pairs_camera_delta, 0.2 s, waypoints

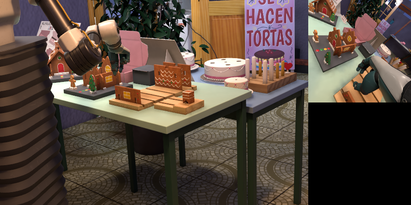R -160 -136 1903, 1 94 35, 26 -34 90, 32, tips 15 23 124, 24 70 125, 6 71 125, -10 40 66, -21 39 59. Base. Camera 536, -7 -96 -29

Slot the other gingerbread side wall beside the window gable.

position x=+12 y=+15 z=-24 rotation rx=+0.2 ry=+9.5 rz=+3.5 grip=+1 thumb thumb_x=+0 thumb_y=+0 thumb_z=+0 index index_x=+0 index_y=+0 index_z=+0 middle middle_x=+0 middle_y=+0 middle_z=+0 ring ring_x=+0 ring_y=+0 ring_z=+0 little little_x=+0 little_y=+0 little_z=+0 | base forward=+0 left=+0 turn_left=+0.0
